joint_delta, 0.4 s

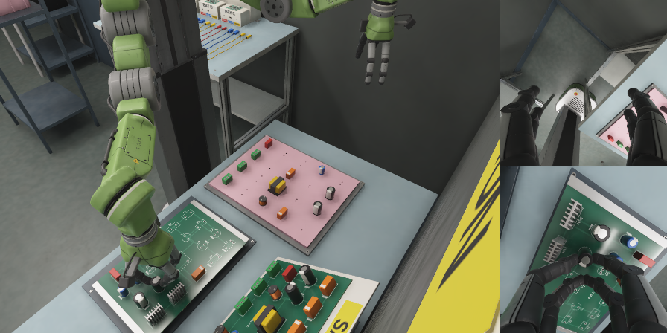R joints 37 2 46 50 139 120 -112, 451 -475 37, 0 0 -100, -83 -56 0, 15, tips 19 -12 145, 18 19 146, -18 4 145, -18 -5 145. L joints 14 -17 78 57 106 164 -138, 472 294 192, 0 0 -100, 64 -77 0, 126, tips 18 74 147, 18 -74 147, -18 -74 147, -18 74 147. Torso joints 821. Base. Camera 829 -576 682, -49 50 -71, 73 68 -3

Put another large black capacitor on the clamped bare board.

R500500500501501499501505t500497500i500503500m500503500r500497500 B500500500
